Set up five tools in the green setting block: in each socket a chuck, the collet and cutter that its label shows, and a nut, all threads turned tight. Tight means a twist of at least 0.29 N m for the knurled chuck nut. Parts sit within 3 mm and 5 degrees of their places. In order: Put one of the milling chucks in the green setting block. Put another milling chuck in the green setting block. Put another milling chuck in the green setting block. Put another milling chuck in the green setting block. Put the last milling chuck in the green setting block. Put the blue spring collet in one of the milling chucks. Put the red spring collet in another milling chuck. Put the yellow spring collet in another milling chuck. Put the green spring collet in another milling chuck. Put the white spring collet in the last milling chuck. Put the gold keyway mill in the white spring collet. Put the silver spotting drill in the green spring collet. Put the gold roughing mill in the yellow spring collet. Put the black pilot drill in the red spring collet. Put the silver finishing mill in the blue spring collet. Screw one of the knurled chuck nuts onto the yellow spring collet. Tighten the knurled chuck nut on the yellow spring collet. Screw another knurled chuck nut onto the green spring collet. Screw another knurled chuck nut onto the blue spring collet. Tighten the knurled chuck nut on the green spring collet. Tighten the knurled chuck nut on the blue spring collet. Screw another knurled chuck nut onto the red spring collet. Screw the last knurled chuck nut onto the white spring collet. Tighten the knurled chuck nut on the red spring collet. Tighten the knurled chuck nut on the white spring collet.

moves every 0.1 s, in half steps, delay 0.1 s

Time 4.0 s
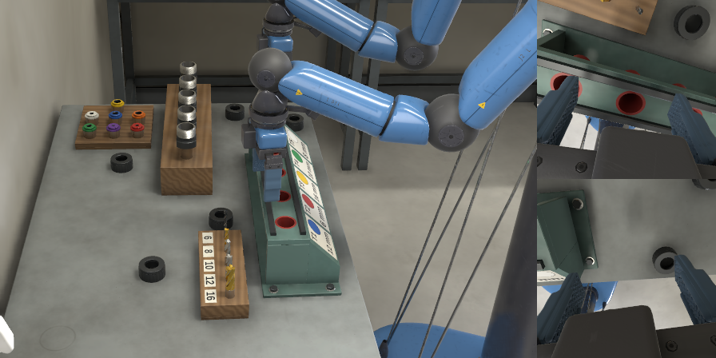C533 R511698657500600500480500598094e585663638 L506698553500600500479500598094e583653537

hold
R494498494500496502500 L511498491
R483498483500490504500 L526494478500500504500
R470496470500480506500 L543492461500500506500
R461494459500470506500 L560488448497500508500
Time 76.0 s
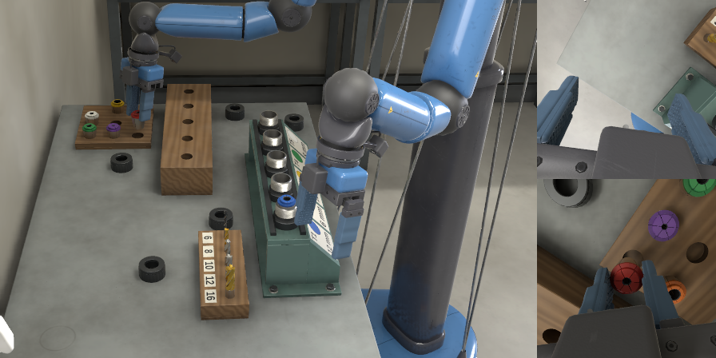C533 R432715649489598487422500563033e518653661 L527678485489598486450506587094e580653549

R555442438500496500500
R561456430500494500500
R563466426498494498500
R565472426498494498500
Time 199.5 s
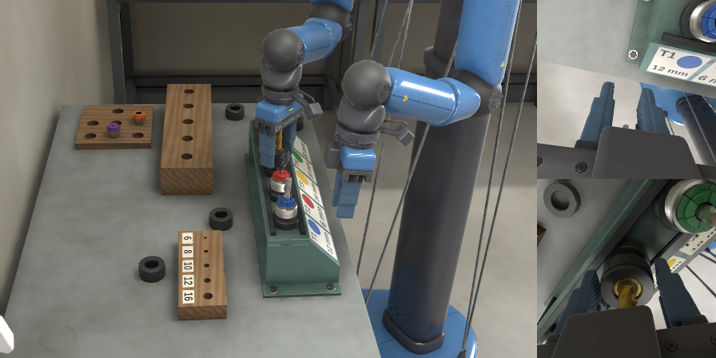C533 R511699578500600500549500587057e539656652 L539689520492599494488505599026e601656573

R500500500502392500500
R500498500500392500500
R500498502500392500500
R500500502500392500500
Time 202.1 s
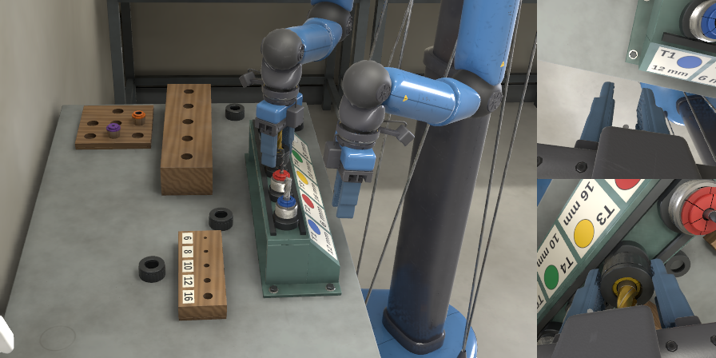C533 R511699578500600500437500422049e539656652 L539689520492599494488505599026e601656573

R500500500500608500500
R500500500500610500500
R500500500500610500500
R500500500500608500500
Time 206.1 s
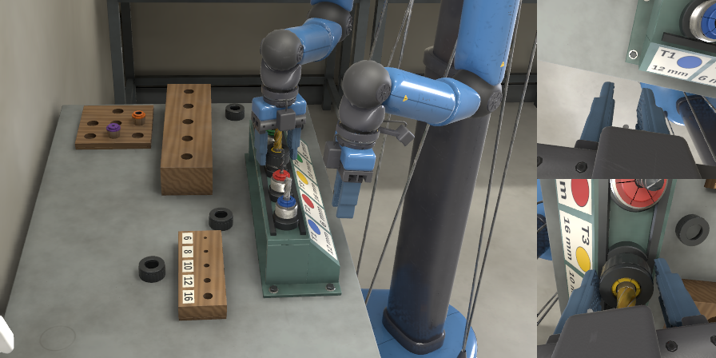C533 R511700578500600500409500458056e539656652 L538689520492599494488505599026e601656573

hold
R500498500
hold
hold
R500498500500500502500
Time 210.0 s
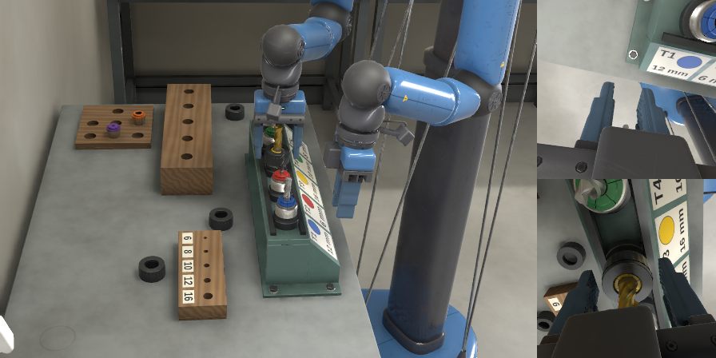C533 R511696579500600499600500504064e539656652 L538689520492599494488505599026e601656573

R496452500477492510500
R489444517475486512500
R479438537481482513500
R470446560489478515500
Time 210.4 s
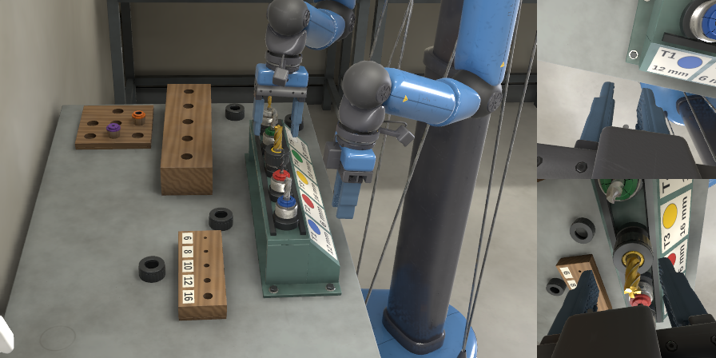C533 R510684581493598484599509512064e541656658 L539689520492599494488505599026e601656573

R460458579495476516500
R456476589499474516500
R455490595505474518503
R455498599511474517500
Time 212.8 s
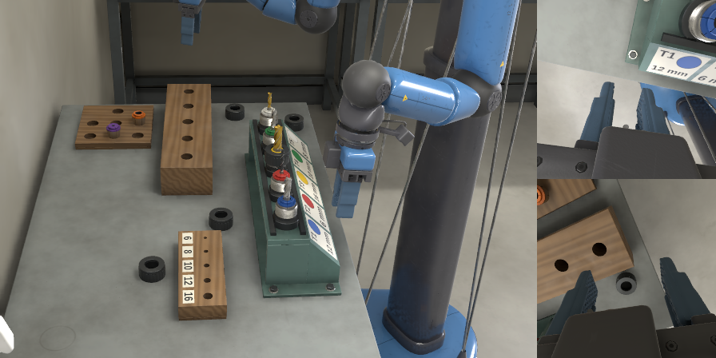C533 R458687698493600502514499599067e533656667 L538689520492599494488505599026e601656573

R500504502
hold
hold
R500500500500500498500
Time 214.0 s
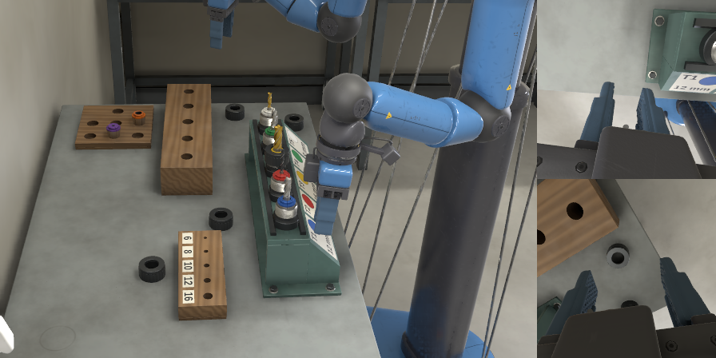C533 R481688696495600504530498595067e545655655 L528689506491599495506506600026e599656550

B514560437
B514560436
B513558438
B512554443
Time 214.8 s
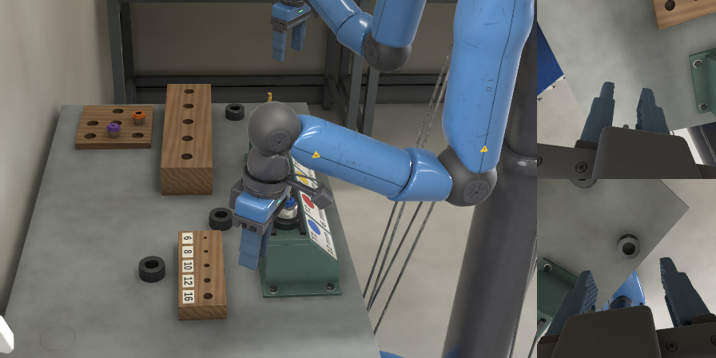C533 R520688680496600505561498579067e566655618 L499689485490599499540505592026e581656501

B502514485
hold
hold
hold
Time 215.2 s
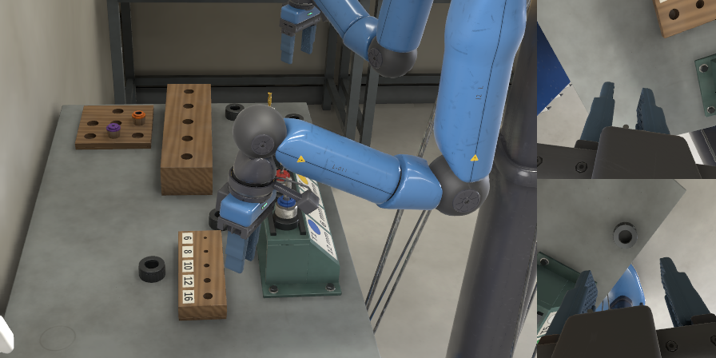C533 R524688678497600506564498577067e569655612 L496689484490599499543505590026e577656495

hold
hold
hold
R501516492 L485510511500492500500 B500500500
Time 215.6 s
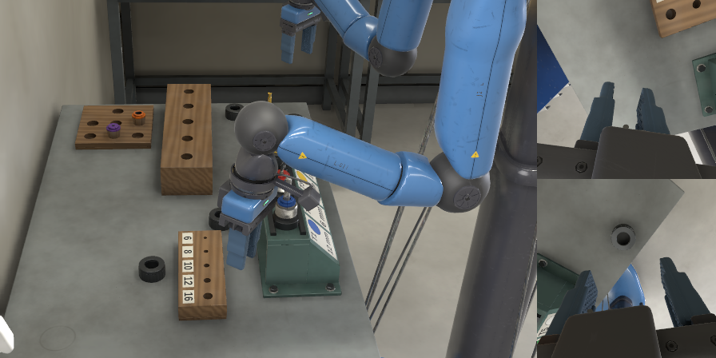C533 R524688679497600505564498577067e569655613 L496689485490599499543506590026e577656495

R503538492498500500500 L472520530500484498500
R504560494496500498500 L459530547500476496500
R502576496 L450536557500468498540
R500584496496500498500 L448538556502464498500
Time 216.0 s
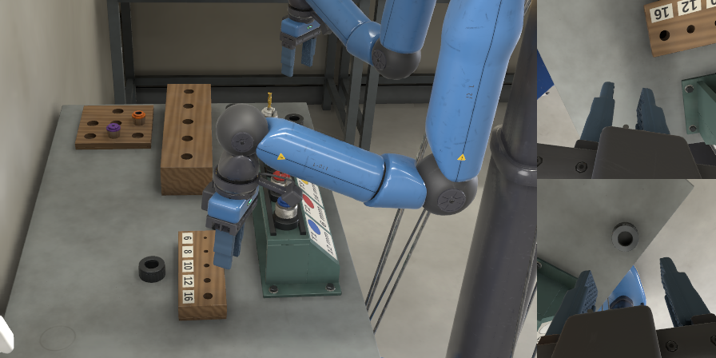C533 R525698677498600504564499577067e570656611 L489694492492600497530505595026e572656495

R500584496496500498500 L450536551502464498500
R500578496498500498500 L455532547502466496500
R502570496498500498500 L457530547504466496500
R502552498 L459530547504464498500
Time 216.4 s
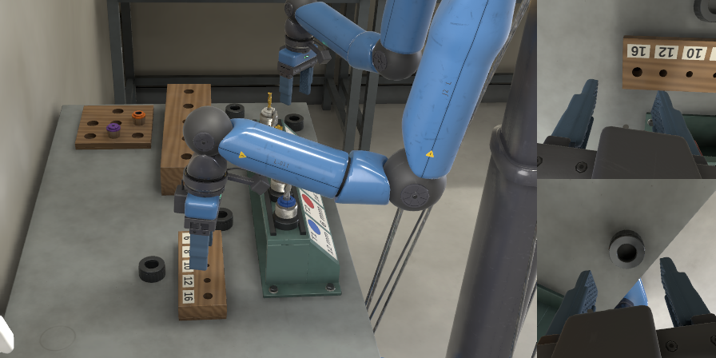C533 R524717676500600501564499577067e571656610 L478702504495600497503504600064e561656496

R500534500 L459530545502464498500
R500516502500500500500 L457530545502466498500
L457532547504466498500
L454534551504464498500
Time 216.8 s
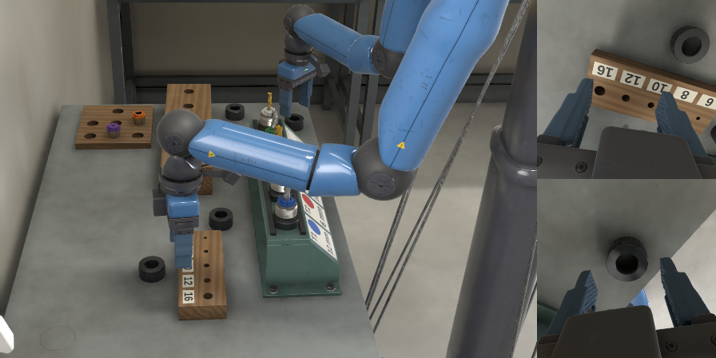C533 R525723676500600500564500577067e570656611 L468709514498600497476502597066e549653499

L450534553504464500500
L450538553504466500500
L454542549502470498500
L467538536502476500500
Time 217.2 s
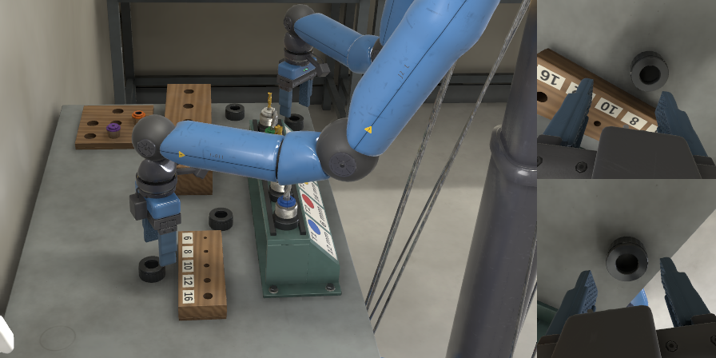C533 R525723676500600501564499577067e570656611 L458718526500600499451501587066e536649504

L480530521502484500500
L493518508502492500500
hold
hold
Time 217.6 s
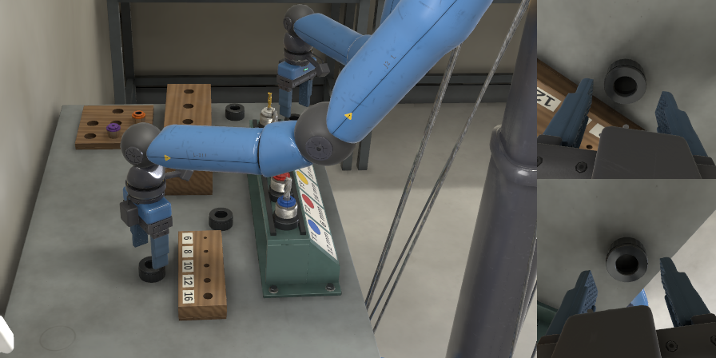C533 R524723676500600501564499577067e570656611 L454724530501600500442500581066e528644508

hold
R500514500 L502514500
R500530500 L502530500
R500540500 L502538500
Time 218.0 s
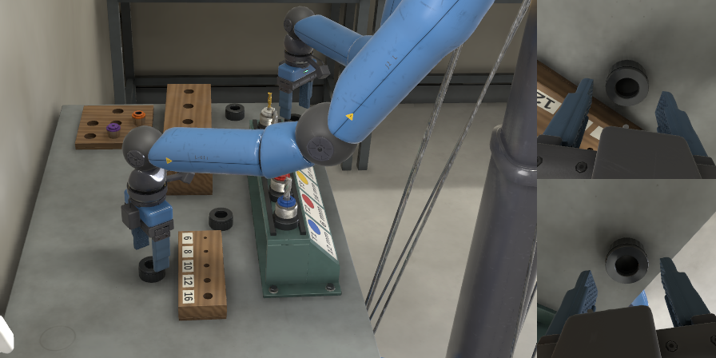C533 R525726676500600500564500577067e570656611 L454726530500600500442500581066e528644508

R500540500 L500538500
R502532500 L500532500
R502522500 L500522500
R500512498 L500510500
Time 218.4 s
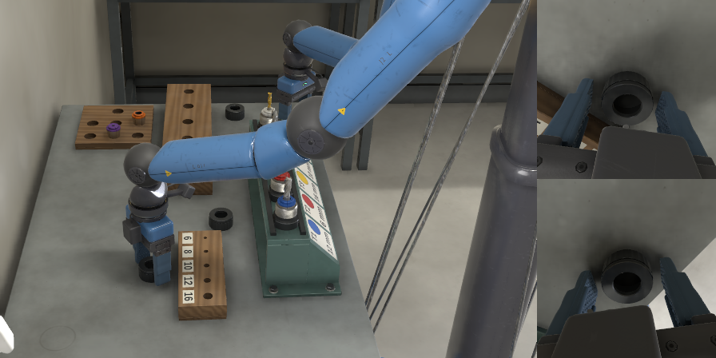C533 R525733676500600500564500577067e569655612 L454734530500600500442500581066e524642509

hold
hold
R502498500500500500471 L502498500500500500472
hold
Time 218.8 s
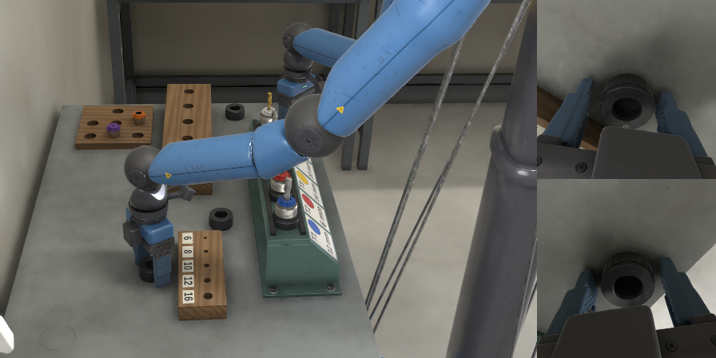C533 R525734676500600501564499577067e569655612 L454734530500600500442500581066e523641509

R500500500
hold
hold
hold
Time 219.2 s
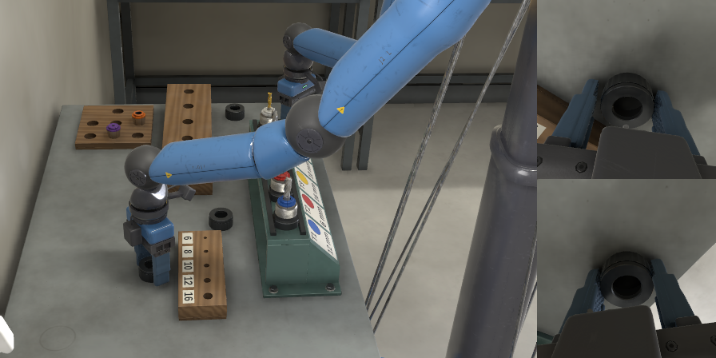C533 R525734676500600500564499577050e569655612 L454734530500600500442500581050e524642509

hold
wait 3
R500478500500496502500 L500478500500496502500
R498454498502492502500 L502452500502490502500
R499428492504484502500 L512424501504478500500
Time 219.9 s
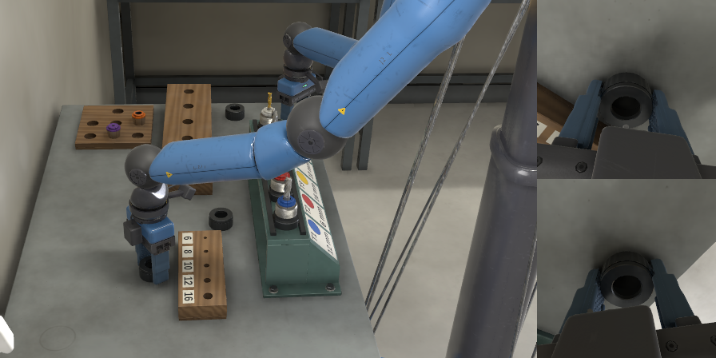C533 R525733676500600500563500578049e569655612 L455733530500600500441500581049e525643508

R499410484506476502500 L524408502506468498500
R496404472506470502500 L536408505506466498500
R493408461504468502500 L544416505506464498500
R489416451504468502500 L550426506506464498500
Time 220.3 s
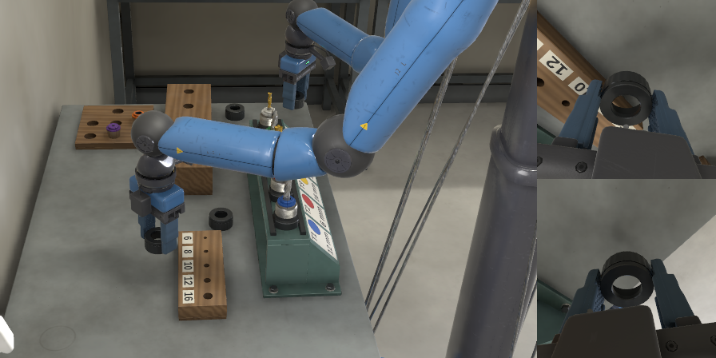C533 R524714673497600504549497587049e573656606 L459714531499600504425496567049e536649505

R488424445504466502500 L552434506506464498500
R486432439504464502500 L554442508506462498500
R487440435504466504500 L556446508506464500500
R487446431504466504500 L558450506506464500500
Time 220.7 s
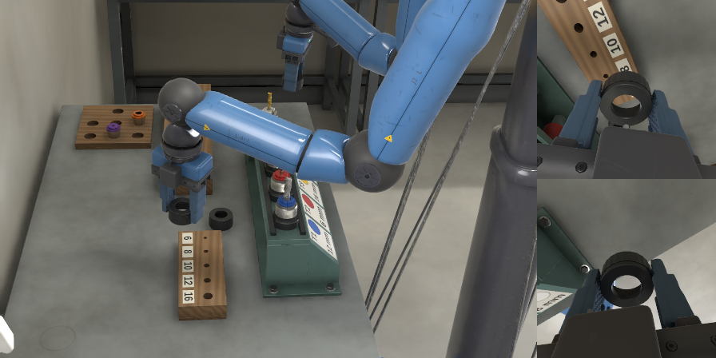C533 R521697661494600507525495597049e578656600 L471699532498600509410494543049e547653502

R487450429504466504500 L558454506506464500500
R485456429502466506500 L560456506506464500500
R483460427502466506500 L564456509506464500500
R483462423502464504500 L568458509506464502500
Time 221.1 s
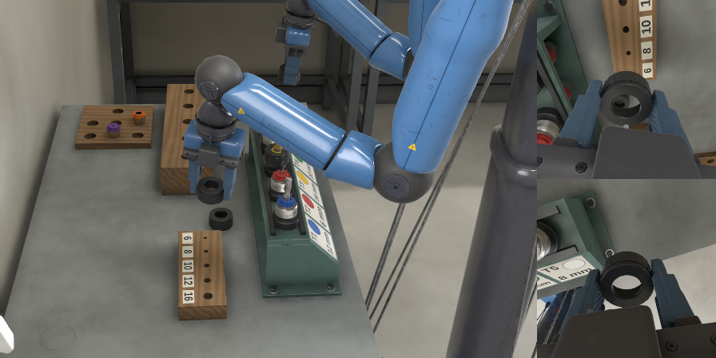C533 R518686645488599508499492600049e585656596 L483689533494599512402492516049e558655499

R484464419502466506500 L570458507506464502500
R482466413500466506500 L574458507508464505500
R480468408500466506500 L578460508508466505500
R481470404501468508500 L578474508506470502500
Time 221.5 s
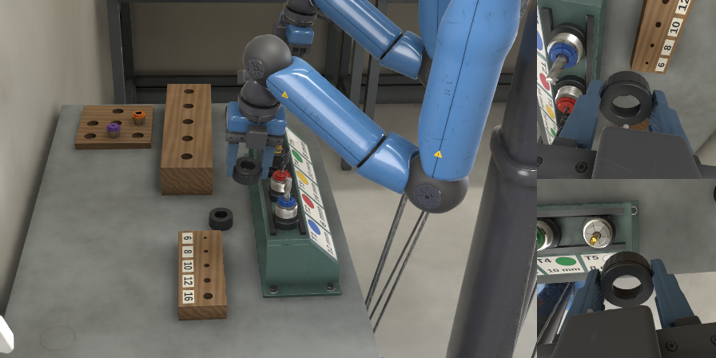C533 R514678627483598506473490596049e591655596 L499679535487598514401489487049e571656494

R481476404499468508500 L572490507504472500500
R480490410498472506500 L548508505500480498500
R484506421498476504500 L522522502498488498500
R488520449498482500500 L506518500500494498500
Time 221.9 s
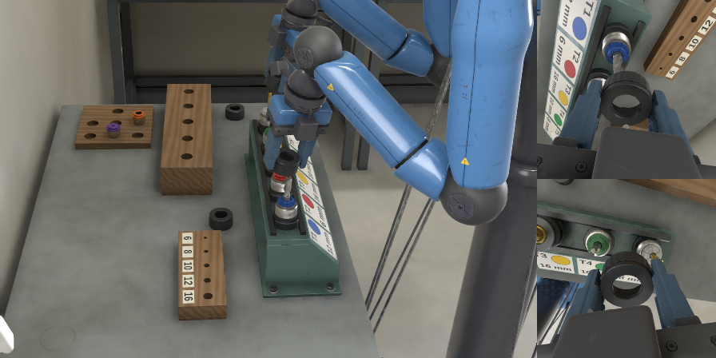C533 R511673606477597502452487587049e594654601 L514677536483598513406488467049e582655487

R492526477498488498500
R497518492
hold
hold
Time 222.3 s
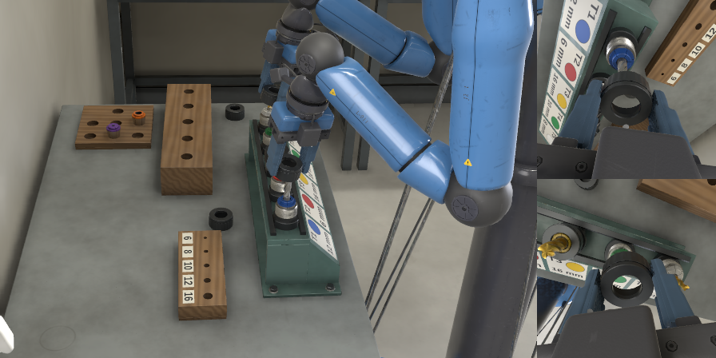C533 R509677599477597499444488582049e594654603 L515679536483598513407489465049e583655486

hold
R502512500500500494500 L502514498494500494500
R502526502501500486500 L502534496489500487500
R502540502501500480500 L500550498485500481500
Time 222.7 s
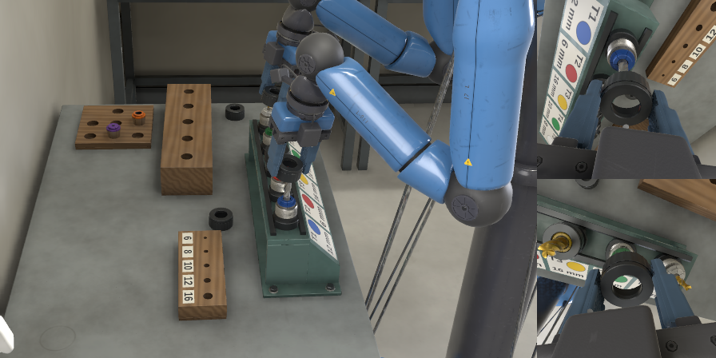C533 R509679599479598499444489582049e594654603 L515680536485598511407490465049e582655486

R502550500502500476500 L502558498483500479500
R502554500502500478500 L502554498487500485500
R502550500501500482500 L502544498493500491500
R504540500 L502530498
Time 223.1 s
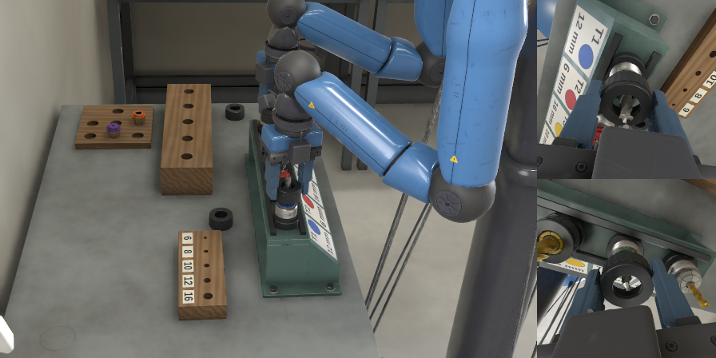C533 R509689599496600500442497582049e588655603 L515693536499600500406499466049e578656490

R504528498500500498500 L502520498
R504520498 L502512498
R500516500
R500512500
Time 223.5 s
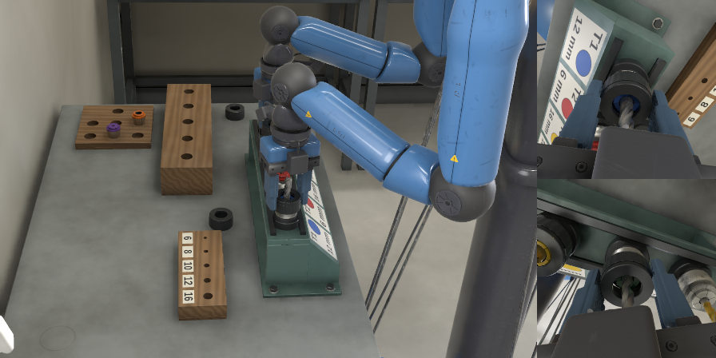C533 R510697600499600500442499582049e588655603 L515697536500600499406500466049e578656490

hold
hold
R500502498500530500500 L500506498500546500500
R500502498500560500500 L500506498500592500500
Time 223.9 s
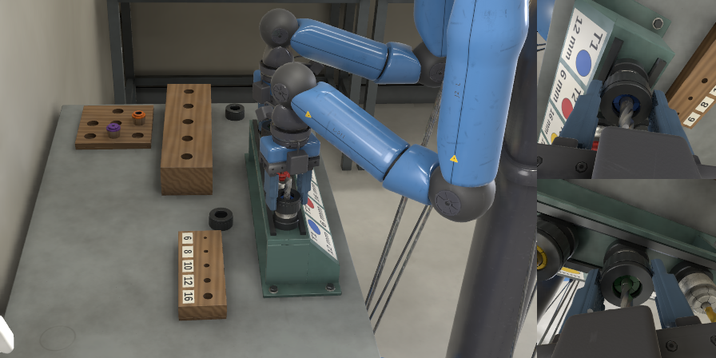C533 R510698600500600500442499582049e588655603 L515697536500600499406500466049e578656490

R500502498500568500500 L500506498502608500500
R500502500500570500500 L500506498502610500500
R500502500500570500500 L500506498500610500500
R500502500500570500500 L500506498500610500500
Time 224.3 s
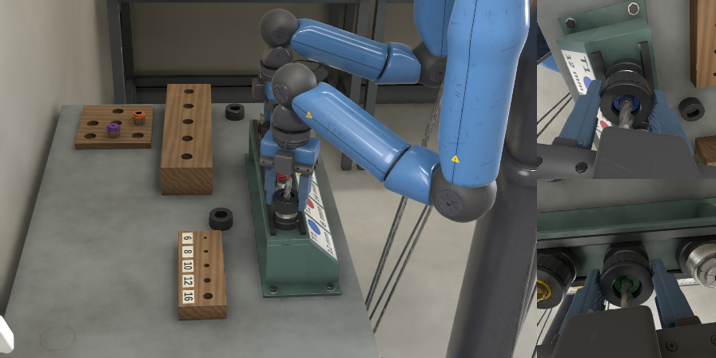C533 R510698599500600500487499599049e588655603 L516697536500600500408500540049e578656489

R500502500500570500500 L498506498500610500500
R500502500500570500500 L498506498500610500500
R500502500500572500500 L498506498500610500500
R500502500500572500500 L498506498500610500500
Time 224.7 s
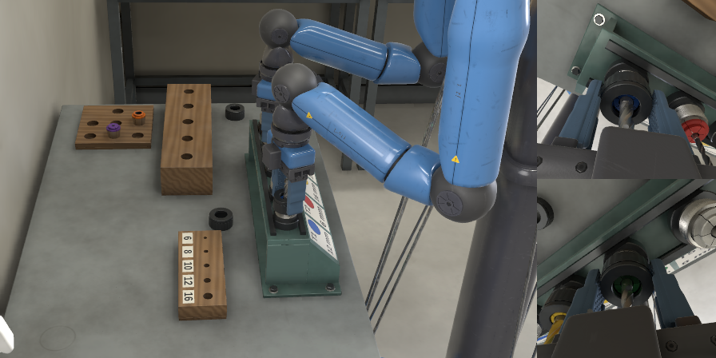C533 R510698599500600501539500592049e588655603 L516697536500600500468500595049e578656489

R500502500500570500500 L498506500500610500500
R500502500500570500500 L498506500500610500500
R500502500500570500500 L498506500500612500500
R500502502500570500500 L498506500500610500500
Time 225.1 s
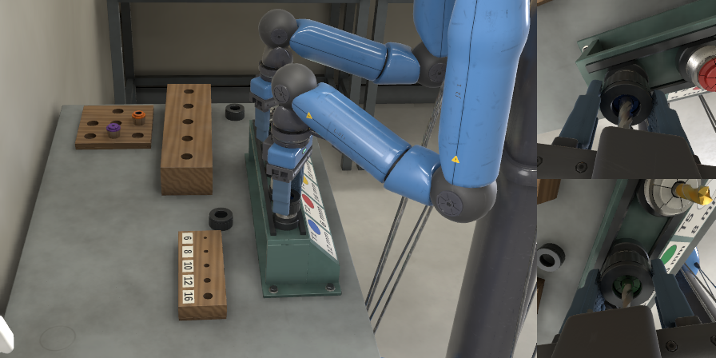C533 R510698599500600501580499559049e588655603 L516697536500600500548500588049e578656489

R500502502500570502500 L498506500500610500500
R500502502500572502500 L498506502500610500500
R500502500500572500500 L500506502500610500500
R500502500500570500500 L500506502500612500500
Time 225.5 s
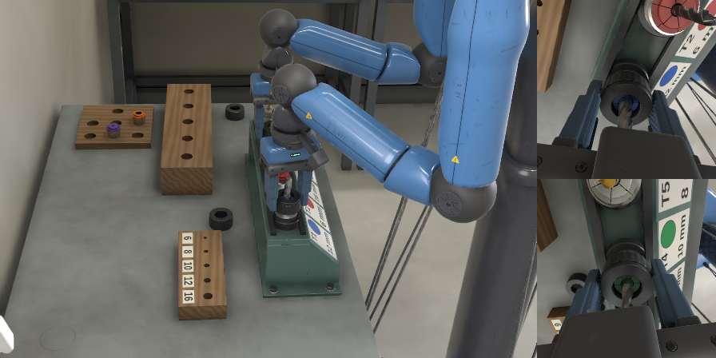C533 R510698599500600500599500510049e588655603 L516697536500600500597500523049e578656490

R502502502500570500500 L500506502500610500500
R502502502500572502500 L500506502500610500500
R502502500500572502500 L500506502500612500500
R502502500500570500500 L500506502500610500500
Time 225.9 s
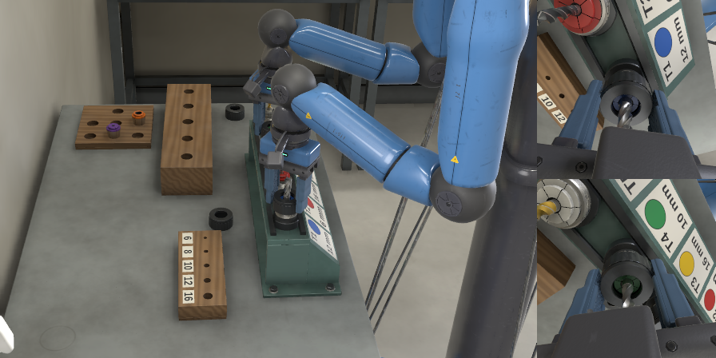C533 R509698599500600500591500458049e588655603 L515697536500600500582500443049e578656490

R502502500500570500500 L500506502500610500500
R502502500500570500500 L500506502500612500500
R502502500500570500500 L500506500500610500500
R502504500500566498510 L502506500500602500510
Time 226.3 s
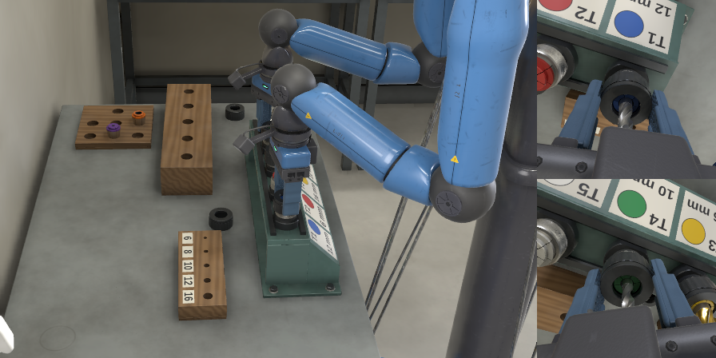C533 R509698599499600500557500418049e588655603 L515697536500600500513500401049e578656490

R502504500500542498507 L502506500500566500507
R502504500502510500500 L500506500500520500500
R502502500502460500500 L500506500500464500500
R500498500500414500500 L502506500500420500500
